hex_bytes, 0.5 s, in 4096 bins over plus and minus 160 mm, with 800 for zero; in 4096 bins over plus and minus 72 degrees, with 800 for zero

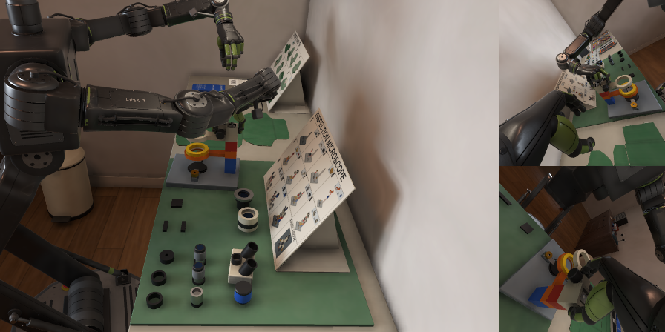R -34 593 1131, -1 93 35, -100 -2 3, 57, tips 15 9 124, 24 81 125, 7 82 126, -10 43 56, -22 42 51. L -49 465 1367, 7 98 -17, -38 18 91, 51, tips 15 -14 124, 24 -80 125, 6 -80 125, -10 -41 66, -21 -39 59. Base. Camera 778, 3 54 84, 100 -6 0

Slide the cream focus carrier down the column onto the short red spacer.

8008008008008008002317F77128068068E28078058D880F8057FF8417F880282A800800800800800800787800800800800800800800800800800800800800800800800800800
